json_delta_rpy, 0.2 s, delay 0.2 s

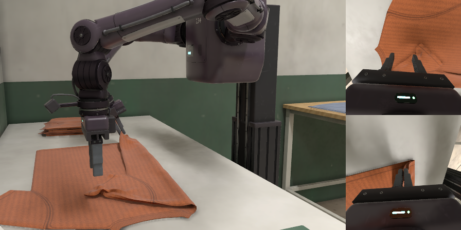R 349 -253 52, -43 0 -90, -90 -1 43, 4. L 515 313 102, 0 0 -100, 1 -100 0, 50. Base. Camera 594 1052 341, -33 -93 -16, -94 34 0

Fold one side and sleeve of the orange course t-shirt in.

{"right": {"position": {"x": 7.3, "y": 0.5, "z": -5.2}, "rotation": {"roll": 0.2, "pitch": 3.0, "yaw": 0.0}, "grip": 0.05}}
